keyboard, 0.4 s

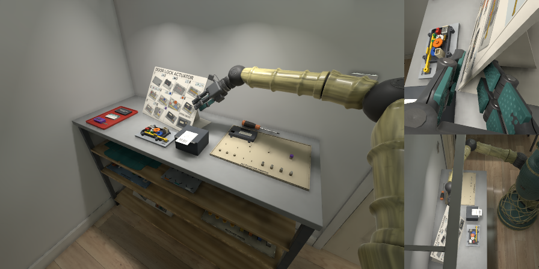R -16 341 784, -75 65 15, 56 49 66, 29. Base. Camera 489, 0 55 83, 100 0 0

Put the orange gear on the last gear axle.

> x29
